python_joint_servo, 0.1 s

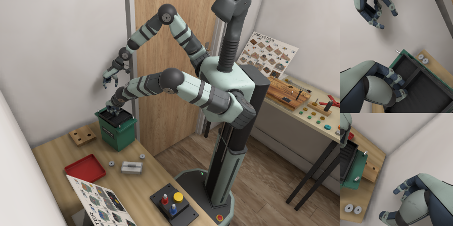R joints 146 8 -15 106 -14 -4 -15, 555 -294 261, -1 0 -100, 100 8 -1, 27, tips 13 12 104, 13 66 105, 5 37 62, -8 34 55. L joints 121 -10 38 79 8 -13 -37, 545 -121 206, 0 0 -100, -59 81 0, 4, tips 13 -30 104, 20 -46 105, 5 -46 105, -9 -34 51. Torso joints 829. Base. Camera 522 793 974, -21 -73 -65, -97 23 6
right.servo_j([2.551, 0.138, -0.269, 1.853, -0.251, -0.069, -0.267])
right.gripper.move(0.027)
right.move_thumb(0.013, 0.012, 0.104)
right.move_index(0.013, 0.066, 0.105)
right.move_middle(0.005, 0.037, 0.062)
right.move_ring(-0.008, 0.034, 0.055)
left.servo_j([2.113, -0.173, 0.668, 1.372, 0.148, -0.220, -0.653])
left.gripper.move(0.004)
left.move_thumb(0.013, -0.030, 0.104)
left.move_index(0.020, -0.046, 0.105)
left.move_middle(0.005, -0.046, 0.105)
left.move_ring(-0.009, -0.034, 0.051)
torso.move(0.829)
base.move(0.000, 0.000, 0.000)

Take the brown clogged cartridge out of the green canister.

right.servo_j([2.550, 0.139, -0.269, 1.851, -0.251, -0.069, -0.268])
right.move_thumb(0.013, 0.011, 0.104)
right.move_middle(0.005, 0.036, 0.062)
right.move_ring(-0.009, 0.033, 0.056)
left.servo_j([2.170, -0.161, 0.687, 1.377, 0.158, -0.268, -0.635])
left.gripper.move(0.000)
left.move_thumb(0.014, -0.040, 0.100)
left.move_index(0.019, -0.040, 0.103)
left.move_middle(0.005, -0.041, 0.103)
left.move_ring(-0.009, -0.034, 0.049)
